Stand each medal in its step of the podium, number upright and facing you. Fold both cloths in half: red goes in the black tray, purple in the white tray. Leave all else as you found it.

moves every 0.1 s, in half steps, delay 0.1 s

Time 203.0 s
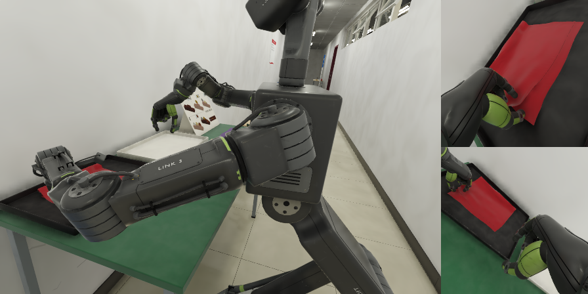C519 R453560457499600500402500521027t515518625i515575625m506544574r490540566l479539559e507535519 L390609412500600509559508419012t515472625i515434626m506457574r490460566l478461560e456558333

Lt500496500i501507500
Lt500495500i501508500
Lt500495500i501507499
Lt500495500i501508498
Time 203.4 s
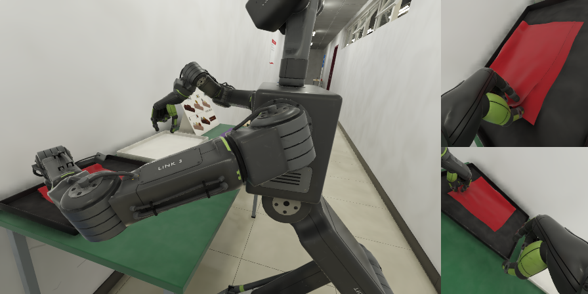C519 R453560457499600500402500521027t515518625i515575625m506544574r490540566l479539559e507535519 L390609412500600509559508419002t515467625i516443627m506457574r490460566l478461560e456558333

Lt500495500i501507498
Lt500495500
Lt500493499
Lt500492499
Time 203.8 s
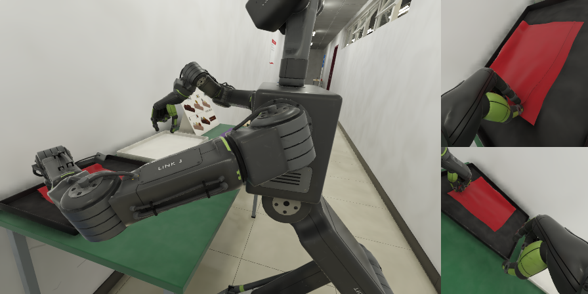C519 R453560457499600500402500521027t515518625i515575625m506544574r490540566l479539559e507535519 L390609412500600509559508420000t515463625i517449626m506457574r490460566l478461560e456558333

Lt500493499i500501499
Lt500492497i501506498m500500499r500500499l500500499
Lt501488496i502512496m500500497r500500497l501500497
Lt501486495i502515495
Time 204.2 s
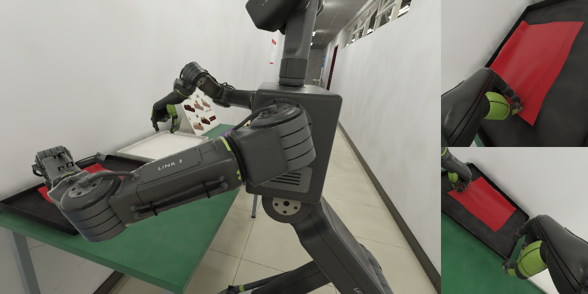C519 R453560457499600500402500521027t515518625i515575625m506544574r490540566l479539559e507535519 L390609412500600509559508420000t515460625i516447626m506457574r490460566l478461559e456558333

Lm500500497r500500497l501499497
Lm500500497r500500497l501499497
Lm500500497
Lm500500497r500500497l500500498
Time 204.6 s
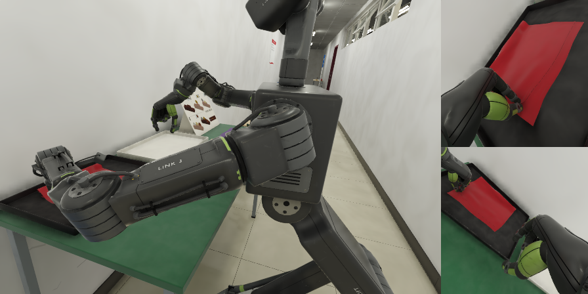C519 R453560457499600500402500521027t515518625i515575625m506544574r490540566l479539559e507535519 L390609412500600509559508419000t515461625i516448626m506457569r491460561l479460555e456558333

Lm500500497l500500498
L506494497m500500497r499500497l500500498
L510486495m500500497l500499498
L514480494m500500497r500499498
L517478491m500499498l500499499
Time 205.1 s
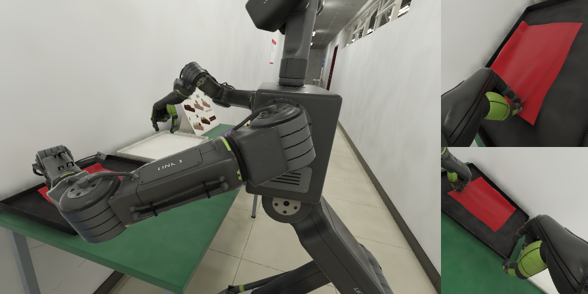C519 R453560457500600500402500521027t515518625i515575625m506544574r490540566l479539559e507535519 L390608412500600509559508420000t515461625i516448626m506457565r490460558l479460553e456558332

L519480491r500499499l500499499
L521486492m500499499r499499499
L521492489r499499499
L524498489r500498499
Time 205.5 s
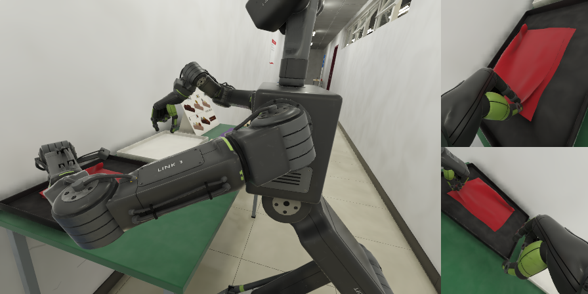C519 R453560457499600500402500521027t515518625i515575625m506544574r490540566l479539559e507535519 L394604410499600509559508420000t515461625i516448626m506455563r490459557l478459551e456557327

L522502490
L518508492
L514512494
L510514495e503502494
